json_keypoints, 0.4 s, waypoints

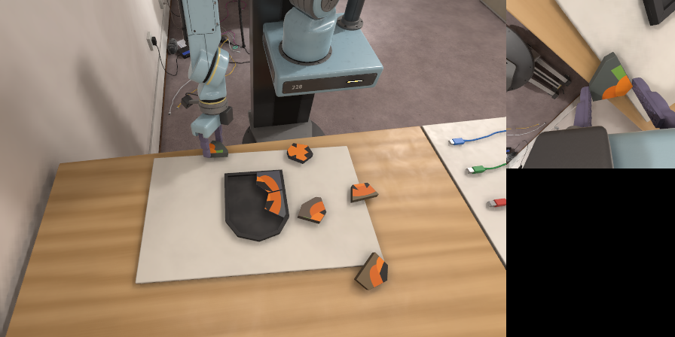R 358 -298 19, 30 -2 -95, 83 -48 28, 55. Base. Camera 810 -260 575, -53 6 -84, 13 99 -1
{"arm": {"points": [321.2, -295.5, 133.1, 326.5, -280.1, 8.4, 388.8, -316.1, 29.1]}, "base": [0.0, 0.0, 0.000]}

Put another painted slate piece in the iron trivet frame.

{"arm": {"points": [333.7, -290.3, 169.0, 342.2, -275.2, 45.6, 395.5, -312.1, 63.0]}}
